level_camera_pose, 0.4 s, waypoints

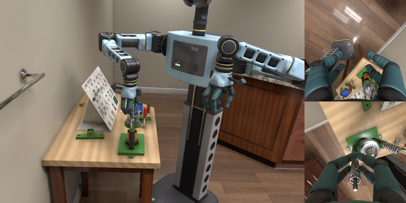R -75 480 997, 1 100 1, 31 -1 95, 0, tips 18 -4 130, 19 9 130, -19 17 131, -19 -17 131. L 263 340 809, 1 100 0, -80 1 -59, 54, tips 18 35 131, 19 -35 131, -19 -36 131, -19 35 131. Base. Camera 1455, 2 39 92, 100 -6 0
R481620499501600501531499595000t500500500i500500500m500500500r500500500 L566585452501600500420501441054t500500500i500500500m500500500r500500500 B500500500

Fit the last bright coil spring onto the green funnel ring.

R481624499500600500531500595032t500478501i500517501m500508500r500492500 L566585452500600500420500441054m500501500
